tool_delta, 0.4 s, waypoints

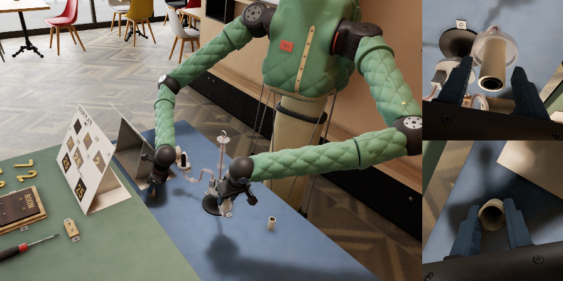R -214 983 1080, -33 94 8, 23 0 97, 26. L 100 831 867, -16 93 32, -88 1 -47, 46. Base. Camera 1028, 3 55 83, 100 -5 0

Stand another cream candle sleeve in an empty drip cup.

R502495479500500500490 L500499481500500500500 B500500500
